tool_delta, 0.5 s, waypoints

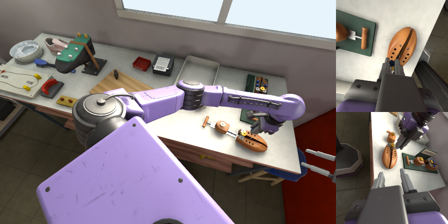R 546 567 104, -61 56 56, 25 -54 81, 45. L 405 613 242, 0 100 0, -27 0 -96, 15. Base. Head 48 61. Camera 702, 0 88 48, 100 0 0

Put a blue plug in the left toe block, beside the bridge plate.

R500500500 L501499527499500499485 B500500500 E500500
